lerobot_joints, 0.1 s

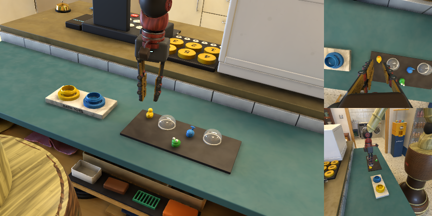R joints 3 25 31 88 0 35 -16, 615 -31 98, 0 0 -100, 22 -98 0, 30. Torso joints 243. Camera -111 -365 568, 78 31 -55, 42 -91 8
{"j1.pos": 3.0, "j2.pos": 24.8, "j3.pos": 31.0, "j4.pos": 88.2, "j5.pos": -0.1, "j6.pos": 35.4, "j7.pos": -15.6, "grip.pos": 23, "t1.pos": 243.1}

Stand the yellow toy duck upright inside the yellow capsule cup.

{"j1.pos": 3.3, "j2.pos": 25.6, "j3.pos": 31.2, "j4.pos": 87.7, "j5.pos": -0.8, "j6.pos": 35.0, "j7.pos": -14.5, "grip.pos": 23, "t1.pos": 243.1}
